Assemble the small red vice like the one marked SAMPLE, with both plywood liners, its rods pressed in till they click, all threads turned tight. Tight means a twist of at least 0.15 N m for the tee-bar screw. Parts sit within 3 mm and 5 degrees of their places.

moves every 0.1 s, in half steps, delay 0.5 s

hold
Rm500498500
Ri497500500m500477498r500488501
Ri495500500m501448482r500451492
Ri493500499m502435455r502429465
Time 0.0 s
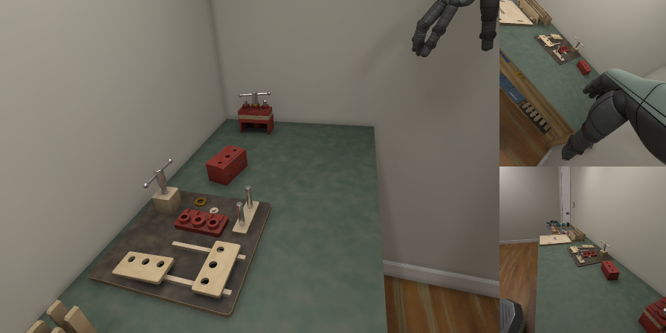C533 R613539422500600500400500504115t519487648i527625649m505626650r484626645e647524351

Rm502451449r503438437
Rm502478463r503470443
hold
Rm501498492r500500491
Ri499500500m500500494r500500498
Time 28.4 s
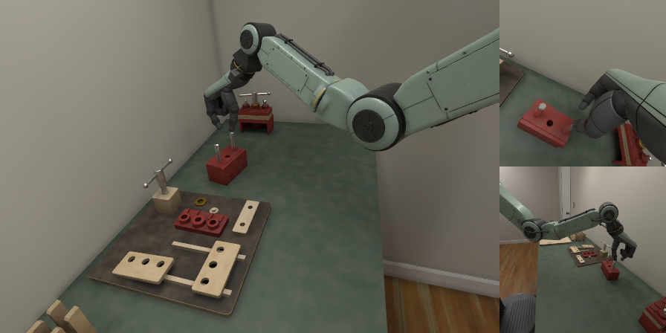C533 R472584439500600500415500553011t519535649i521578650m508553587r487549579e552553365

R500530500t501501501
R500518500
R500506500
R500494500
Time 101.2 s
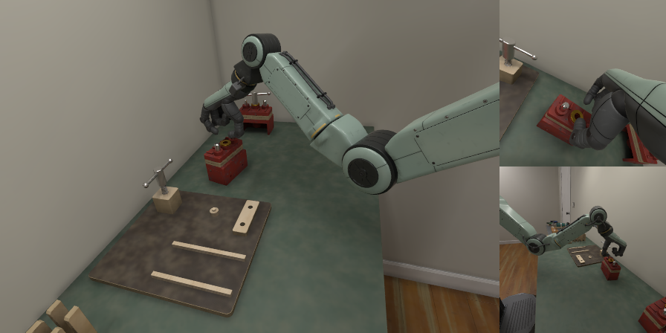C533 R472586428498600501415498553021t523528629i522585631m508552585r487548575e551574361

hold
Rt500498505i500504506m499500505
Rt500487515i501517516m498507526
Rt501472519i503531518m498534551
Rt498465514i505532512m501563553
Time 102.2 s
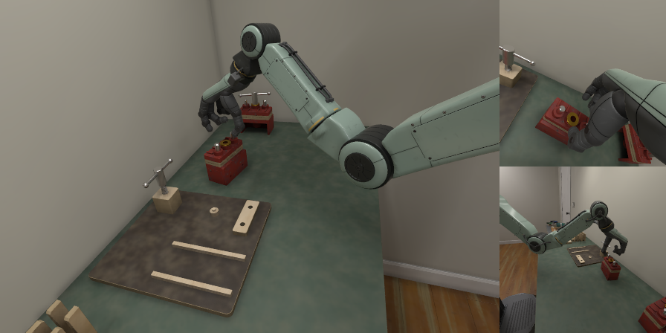C533 R472582428498600501415498553061t523508646i524611649m507567629r487548579e550572362

R499498499t500506501i500495501m500497500
R494494492500498500500t500510501i500491501m500493500
R487492485t500513501i500489501m500490500
R477490475500496500500t500511500i500489500m500489500
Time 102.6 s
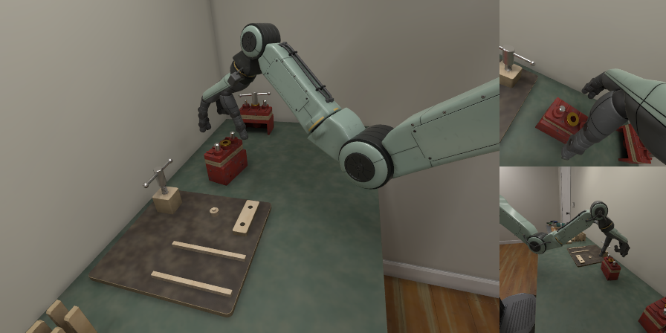C533 R472582428498600501415498553115t520488648i530624649m508622650r487548579e550572362

R468490467500494500500t500511500i500489500m500489500
R460490460500492500500t500511500i500489500m500489500
R456490453499492499500t500511500i500489500m500489500
R453492451499492499500t500511500i500489500m500489500
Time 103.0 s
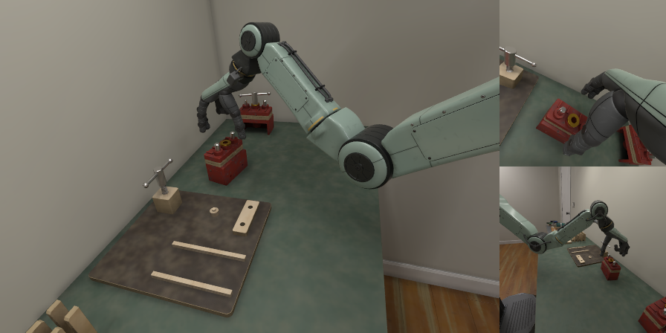C533 R471581427498600501415498552105t519495648i531618650m508621650r487548579e549571362

R450494451500490500500t500511500i500489500m500489500
R452494452500490500500t500510500i500489500m500489500
R455494452500492500500t500509500i500489500m500489500
R455496452500492500500t500509500i500489500m500489500
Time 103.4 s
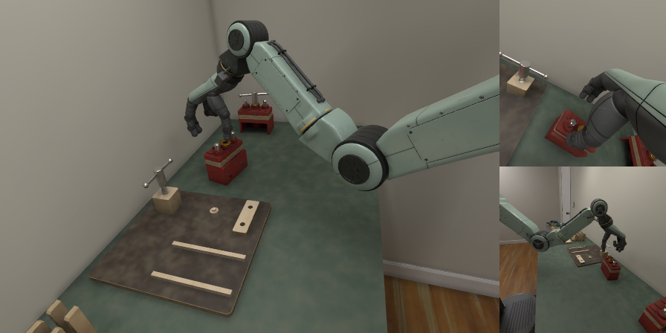C533 R463579420498600501412498548078t519508648i531604650m508607650r487548579e546570360

R453496451500490500500t500509500i500494500m500489500
R453496451500492500500t500507500i500495500m500495500
R455498452499492499500t500502500i500497500m500495500
R458500458500492500500t500499500i500499500m500499500
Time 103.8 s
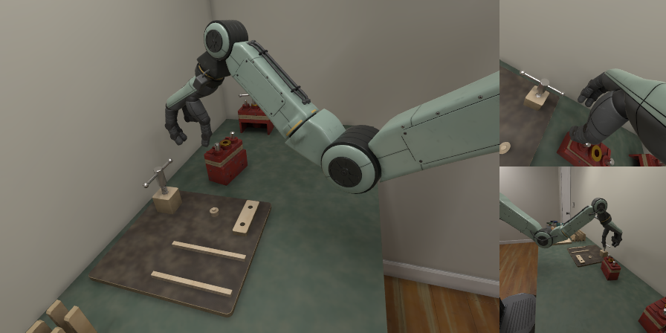C533 R454578410499600500409499542055t519520649i531592650m508595650r487548579e540568356

R463502463500492500500t500503499i500497499m500497499
R474504473t500501500i500499500m500499500
R482506481499498501500t500502500i500498500m500499500
Rt501508499i500496499m500496499r500500498
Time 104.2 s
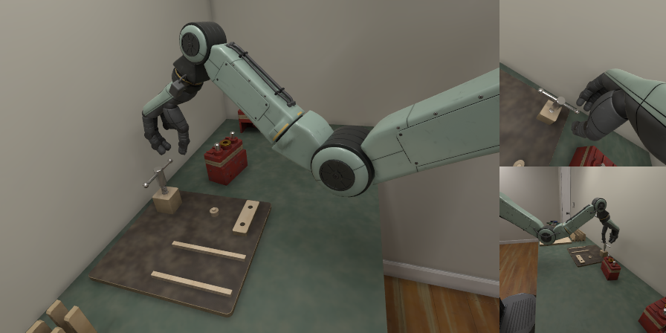C533 R442577398500600500407500536032t519530649i531582650m508582650r487548579e534566351

Rt500500501i500501500m500500501r500500501
Rt500499500m500501500r500500501
R500500500
R500502500m500501500
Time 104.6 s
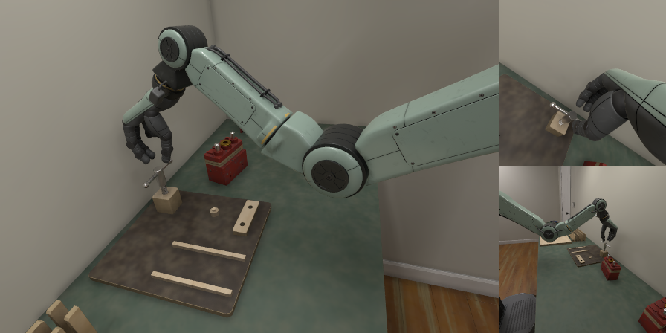C533 R435578391501600500405501531029t519532648i531579650m508580649r487548579e530563348

R500512500500498500500
R500524500
R501534499
R501538499
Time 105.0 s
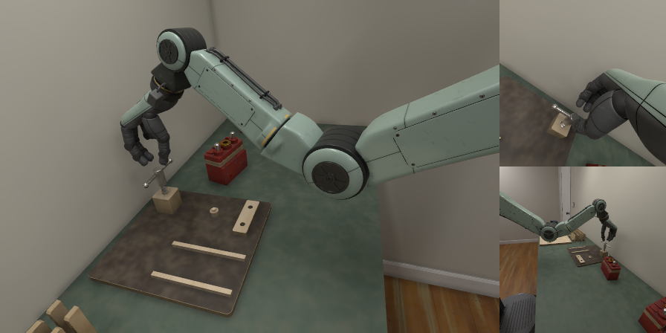C533 R435578390500600500405500531028t520533649i531580650m508580650r487548580e529563348

R500534500
R500526500
R500514500501500501500
hold
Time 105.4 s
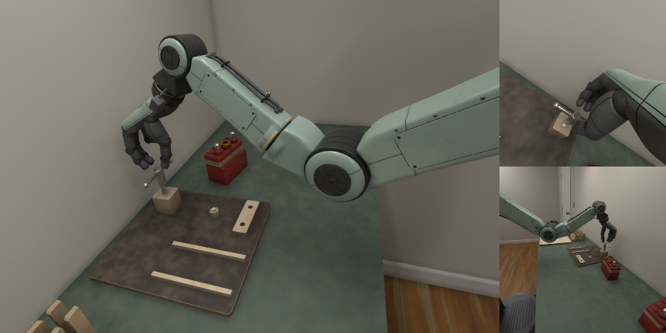C533 R435582390500600500405500530029t519532648i531580650m508580650r487548580e530564347

hold
hold
Rt500501500i500498500m500498500
Rt500504500i500495500m500495500
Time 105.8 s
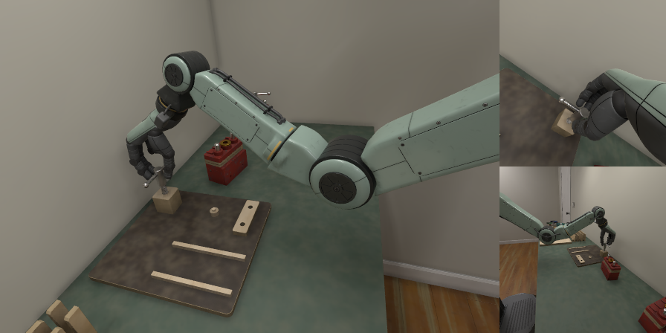C533 R435588390500600500405500530029t519532648i531580650m508580650r487548580e532567346

Rm500495500
Rt500504500i500495500m500495500
Rt500503500i500495500m500495500
Rt500503500i500495500m500495500
Rt500503500i500495500m500495500
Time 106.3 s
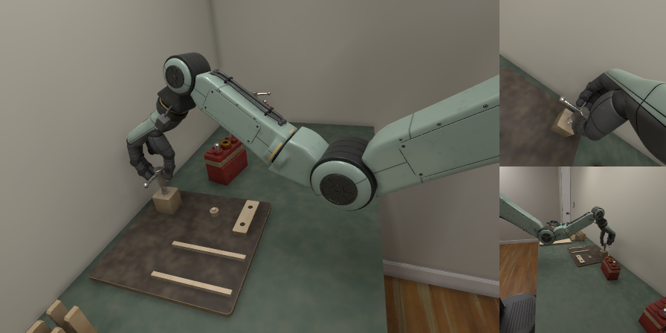C533 R435589390500600500405500530028t519532648i531579650m508579650r487548580e532568346

Rt500499500i500495500m500500499
Ri500494500m500501499
Rt500507498i499497499m500496498r500500499
Rt501515496i499495497m500492497r500500496
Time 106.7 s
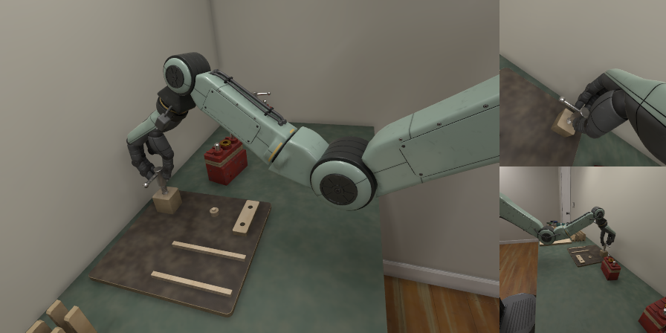C533 R435589390500600500405500530017t520537648i531573650m508573650r487548580e532568346

Rt501513497i499498498m500493498
R501496501t501513497i499496498r500500496
R500482500t501513497m499493498r500500497
R500464500i499495498m499492497r500500497
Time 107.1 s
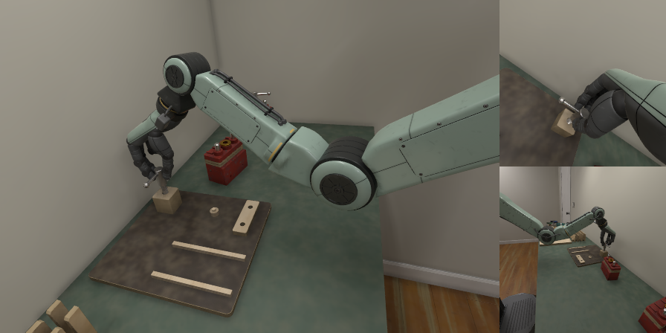C533 R435589390500600500405499530016t520535649i531568651m508573650r487548580e532568346

R501446499t501514496i499494498m499491497r500500497
R503436500t501516495i499493498m499490496r500501497
R506430505500498500500t502518494i498492497m499489495r500501497
R512426514r500501497
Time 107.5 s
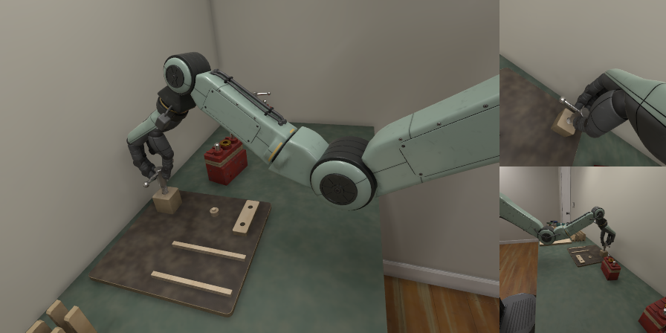C533 R435588390500600500405500530013t520538648i531569650m509572650r487548576e532568346

R528428529499496499500r500501497
R545432545t501517494
R557442559500494500500
R563454564500492500500r500502499
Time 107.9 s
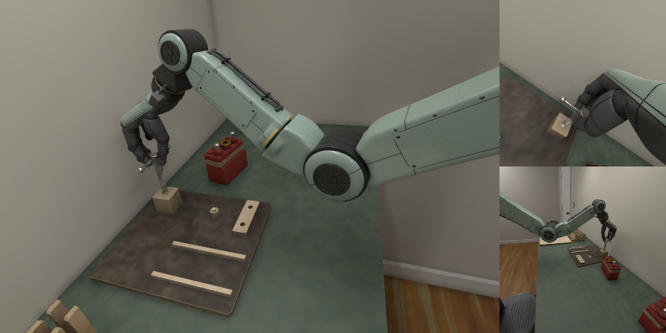C533 R435579390499600500405499530012t520538648i531568650m508571650r487549572e530564347

R566468567499492499500
R567478569499494499500
R567488571500494500500
R567496571501492499500
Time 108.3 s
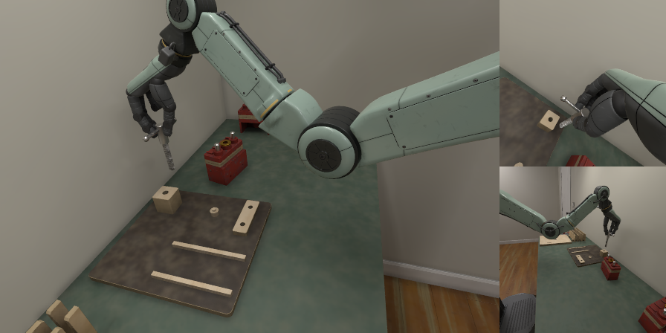C533 R442562398500600500404500527012t520539648i530568649m507571650r487550569e529557354

R566510567501492499500
R559522560500494500500
R540532540
R520530519
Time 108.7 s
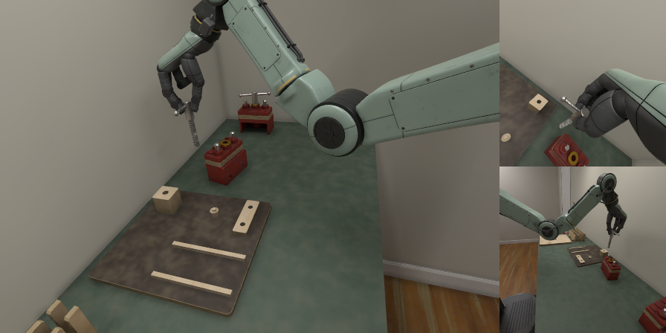C533 R455556411500600500403500523012t520539648i530568649m507571650r487552568e535554365

R506518505
Rt500517495i499493498m500489495
hold
hold
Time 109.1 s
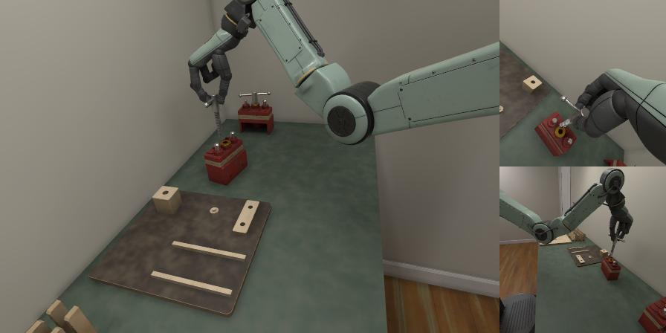C533 R469558426500600500401500517012t520539648i530568649m507571650r487552568e544554374

R501500499500496500500
R500502497501494501500
R499502499501494501500
R500502500501496501500
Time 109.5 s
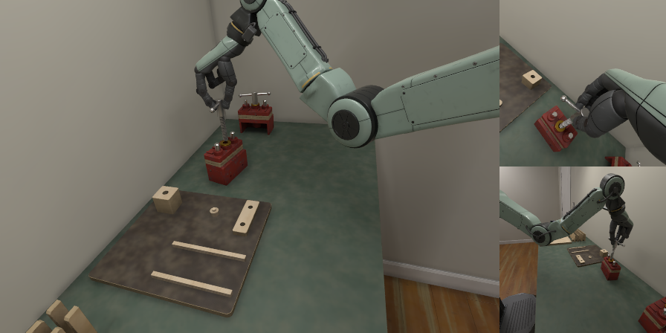C533 R472563428500600500401500517012t520539648i530568650m507571650r487552568e546556374

R500500500501496501500
R500502497501494501500
R500504497
R500506500501498501500
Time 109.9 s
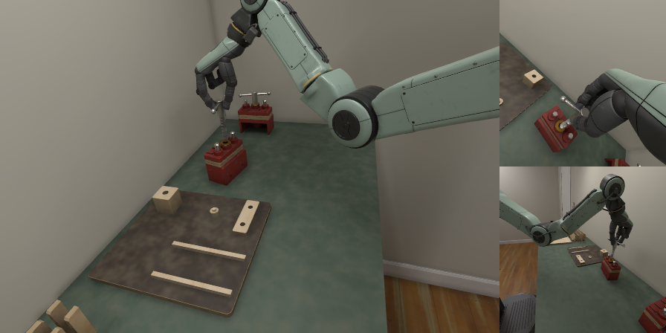C533 R472563428499600501401499514012t520539648i531568650m508571650r487552568e546556374

R500506500
R500508500
R500514500
R500520500
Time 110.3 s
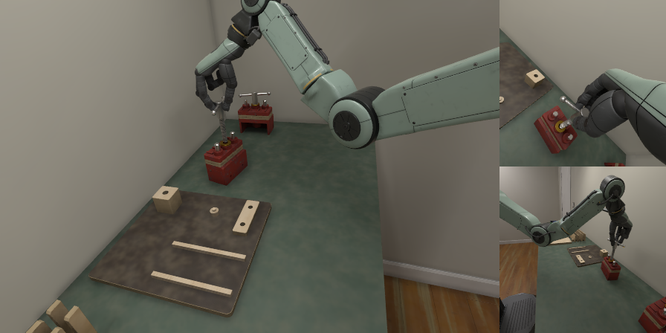C533 R472564428498600502401498510012t520539648i531568650m508571650r487552568e547557374

R501526499
R501528499
R500528500
R500526500
